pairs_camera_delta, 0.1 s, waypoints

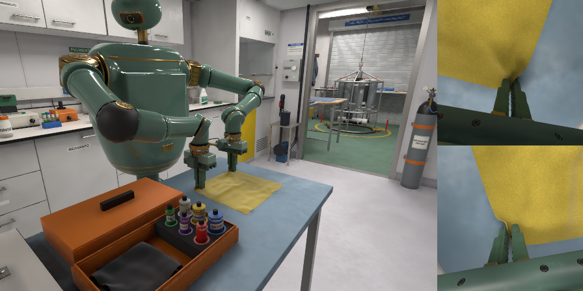R -65 138 853, 0 96 29, 78 18 -60, 8. L 56 94 998, 0 96 28, -80 -17 58, 5. Base. Camera 391, 0 -96 -29

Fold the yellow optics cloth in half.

R: position x=+5 y=+3 z=-3 rotation rx=-0.3 ry=+0.6 rz=+0.0 grip=-1 | L: position x=+6 y=+3 z=-3 rotation rx=-0.3 ry=-0.2 rz=+0.0 grip=-5 | base forward=+0 left=+0 turn_left=+0.0
